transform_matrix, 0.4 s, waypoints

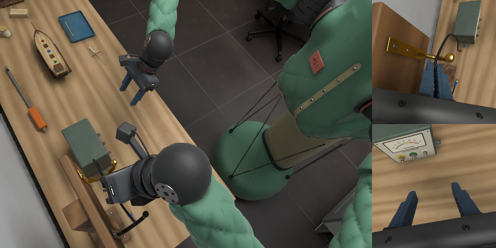R 752 -138 161, 54 21 -82, 37 -93 0, 59. L 825 197 384, 57 -25 -78, -81 -29 -50, 4. Camera 764 326 897, -22 -39 -90, -96 26 12
right matrix: 0.760 0.365 0.538 0.752 0.298 -0.931 0.211 -0.138 0.578 0.000 -0.816 0.161; gripper: 0.059
left matrix: 0.103 -0.813 0.573 0.825 -0.922 -0.294 -0.253 0.197 0.374 -0.502 -0.779 0.384; gripper: 0.004

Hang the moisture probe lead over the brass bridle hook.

right matrix: 0.760 0.366 0.538 0.752 0.298 -0.931 0.212 -0.138 0.578 0.000 -0.816 0.161
left matrix: 0.103 -0.813 0.573 0.825 -0.922 -0.294 -0.252 0.197 0.374 -0.502 -0.780 0.384; gripper: 0.016
